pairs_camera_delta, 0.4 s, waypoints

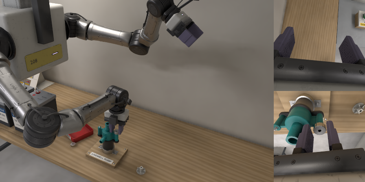R -91 171 1023, -5 88 48, 95 18 -24, 30. L 205 -192 818, 70 71 -3, -45 41 -80, 94. Base. Camera 808, 5 -88 -48

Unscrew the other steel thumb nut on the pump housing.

R: position x=+0 y=+5 z=+3 rotation rx=+0.0 ry=-0.1 rz=-0.1 grip=-30 | L: position x=+0 y=+0 z=+0 | base forward=+0 left=+0 turn_left=+0.0
